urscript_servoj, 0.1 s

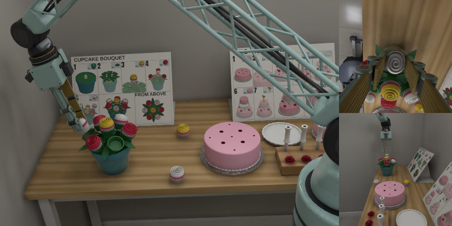R joints 25 50 78 -7 65 -22, 788 -395 206, -24 -1 -97, 0 -100 1, 45. Torso joints 228. Base. Camera 404 745 930, 5 -85 -53, -100 -2 -7
servoj([0.4386, 0.8644, 1.3573, -0.1184, 1.1354, -0.3800])
rq_move(191)
set_torso([0.228])
set_base([0.000, 0.000, 0.0000])

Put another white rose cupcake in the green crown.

servoj([0.4435, 0.8636, 1.3794, -0.1106, 1.1066, -0.3823])
set_base([0.000, 0.000, -0.0002])
